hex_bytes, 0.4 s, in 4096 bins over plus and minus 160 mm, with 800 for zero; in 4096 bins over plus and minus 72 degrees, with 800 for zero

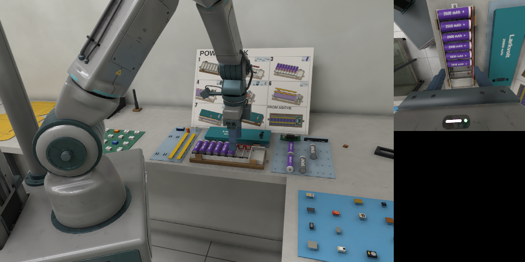R 81 437 774, 0 100 0, 30 0 96, 69. Base. Camera 501, -4 46 89, 100 8 0

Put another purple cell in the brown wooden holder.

3737987F58008008005FB800800800
